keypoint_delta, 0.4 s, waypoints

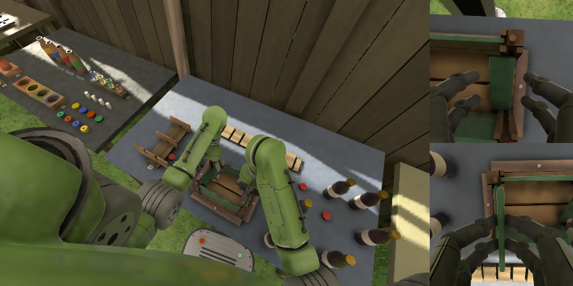R 126 636 205, 2 100 -1, -87 3 49, 2, tips 19 -8 146, 18 9 146, -18 9 146, -18 -9 146. L -30 705 294, -12 93 -35, -89 6 45, 56, tips 18 36 147, 18 -36 146, -18 -36 147, -18 36 147. Base. Camera 804, 0 85 52, 100 0 0

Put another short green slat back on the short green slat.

R500500500496500502504500498t500521488i500469481m500470482r500531481 L505541489472485489476492478t500500500i500501500m500500500r500501500 B500500500
